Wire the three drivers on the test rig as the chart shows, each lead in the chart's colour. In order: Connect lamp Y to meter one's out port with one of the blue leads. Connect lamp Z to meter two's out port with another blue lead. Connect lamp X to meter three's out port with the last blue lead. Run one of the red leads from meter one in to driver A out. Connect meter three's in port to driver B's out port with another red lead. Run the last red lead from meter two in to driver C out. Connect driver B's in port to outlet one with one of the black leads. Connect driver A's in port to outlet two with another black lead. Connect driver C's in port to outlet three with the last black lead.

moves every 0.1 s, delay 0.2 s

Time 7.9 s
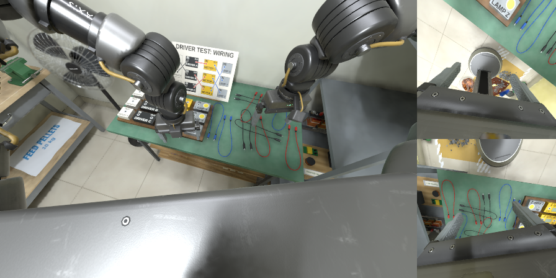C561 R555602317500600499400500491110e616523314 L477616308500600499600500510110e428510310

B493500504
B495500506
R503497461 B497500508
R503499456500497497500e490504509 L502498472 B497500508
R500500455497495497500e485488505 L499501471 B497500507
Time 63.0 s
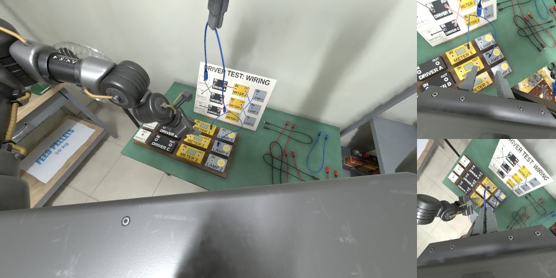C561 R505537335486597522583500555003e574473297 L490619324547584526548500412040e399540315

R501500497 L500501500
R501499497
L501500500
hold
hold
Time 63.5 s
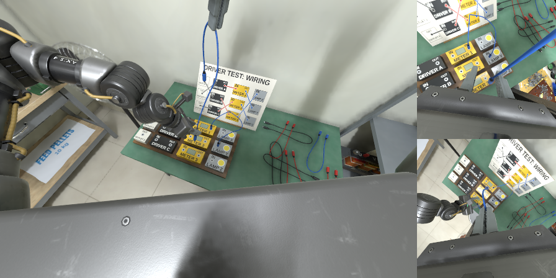C561 R505537335486597522583500555003e574473297 L490620324547584526548500412040e399540315

hold
hold
hold
hold
hold
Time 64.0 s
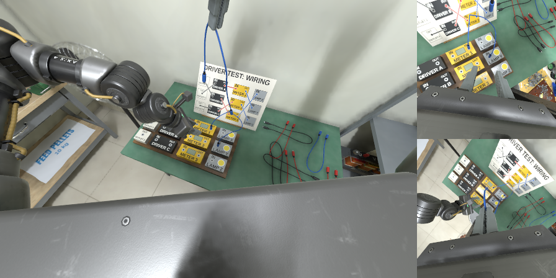C561 R505537335486597522583500555003e574473297 L490620324547584526548500412040e399540315

hold
hold
hold
hold
hold
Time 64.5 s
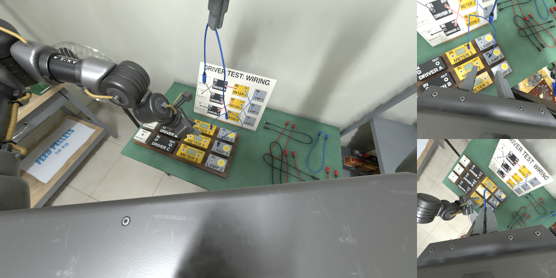C561 R505537335486597522583500555003e574473297 L490620324547584526548500412040e399540315

hold
hold
hold
hold
hold
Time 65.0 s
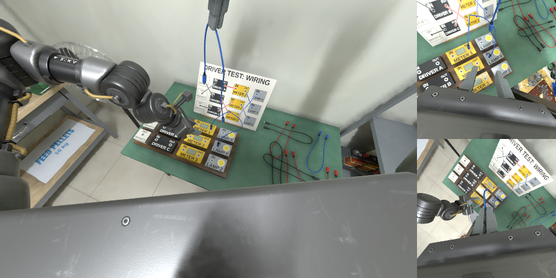C561 R505537335486597522583500555003e574473297 L490620324547584526548500412040e399540315

hold
hold
hold
hold
hold
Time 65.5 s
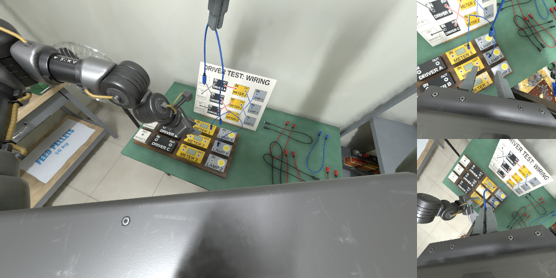C561 R505537335486597522583500555003e574473297 L490620324547584526548500412040e399540315

hold
hold
hold
hold
hold
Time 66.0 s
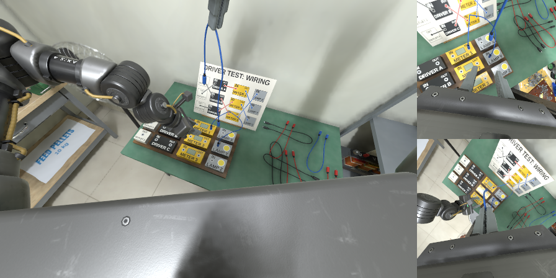C561 R505537335486597522583500555003e574473297 L490620324547584526548500412040e399540315

hold
hold
hold
hold
hold
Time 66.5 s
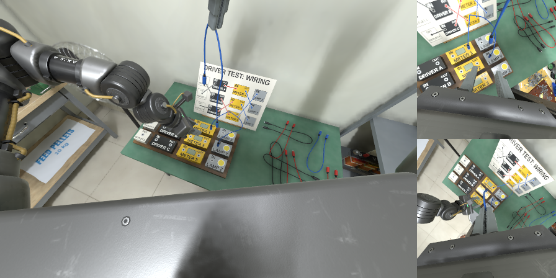C561 R505537335486597522583500555003e574473297 L490620324547584526548500412040e399540315

hold
hold
hold
hold
hold
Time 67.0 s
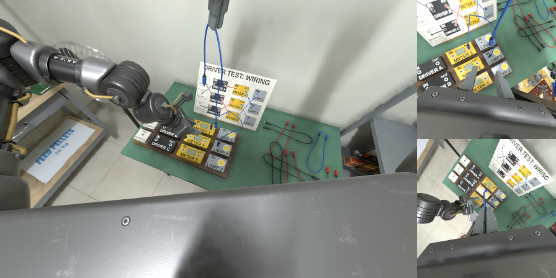C561 R505537335486597522583500555003e574473297 L490620324547584526548500412040e399540315

hold
hold
hold
hold
hold
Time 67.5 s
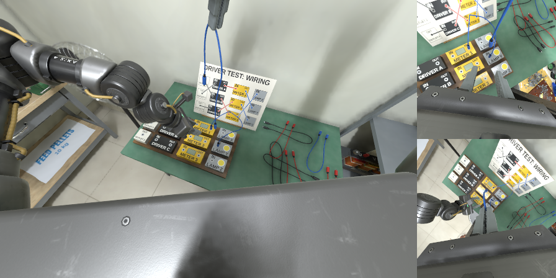C561 R505537335486597522583500555003e574473297 L490620324547584526548500412040e399540315

hold
hold
hold
hold
hold
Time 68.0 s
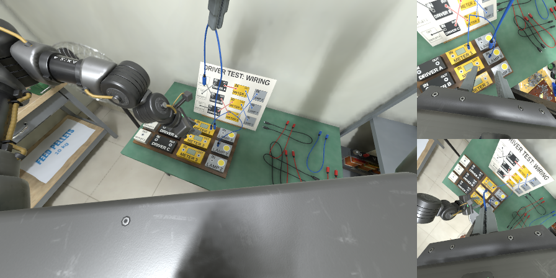C561 R505537335486597522583500555003e574473297 L490620324547584526548500412040e399540315

hold
hold
hold
hold
hold
L503502501
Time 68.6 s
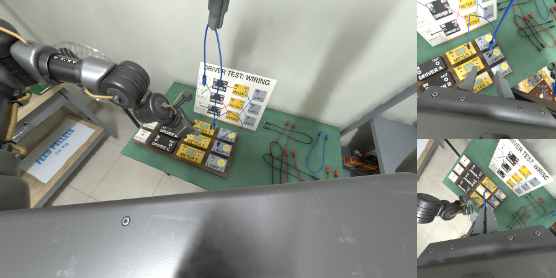C561 R505537335486597522583500555003e574473297 L490620324547584526548500412040e399540315

L506505502
L511510504
L516514506
L518516508500500499500
L518515508
L513512505
